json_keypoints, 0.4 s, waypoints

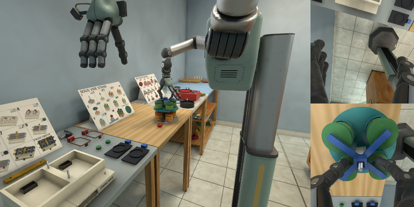R 412 -345 176, 1 0 -100, -100 9 -1, 49, tips 0 -35 145, 23 100 131, 0 32 146, -23 95 136. L 367 423 461, 0 0 -100, 0 -100 0, 126, tips 0 76 145, 23 -74 147, 0 -74 147, -23 -74 147. Base. Camera 116 821 466, 30 -92 -27, -95 -30 -2
{"right": {"points": [410.0, -344.9, 295.9, 445.9, -347.8, 176.3, 377.2, -341.3, 175.4], "thumb": [0.0, -34.7, 144.9], "index": [23.0, 100.3, 130.9], "middle": [0.0, 32.1, 146.4], "ring": [-23.0, 94.6, 135.9]}, "left": {"points": [367.4, 423.4, 580.6, 367.1, 350.2, 460.7, 367.1, 496.3, 460.5], "thumb": [0.0, 75.7, 144.9], "index": [23.0, -74.1, 146.5], "middle": [0.0, -74.1, 146.5], "ring": [-23.0, -74.1, 146.5]}, "base": [0.0, 0.0, 0.000]}

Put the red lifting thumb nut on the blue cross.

{"right": {"points": [410.6, -323.2, 344.9, 443.0, -336.7, 225.3, 381.3, -308.1, 224.6], "thumb": [0.0, -34.2, 145.5], "index": [23.0, 101.4, 129.9], "middle": [0.0, 32.1, 146.2], "ring": [-23.0, 98.6, 132.3]}, "left": {"points": [366.8, 423.1, 580.9, 366.6, 349.8, 461.1, 366.4, 495.9, 460.8]}, "base": [0.1, 0.3, 0.000]}
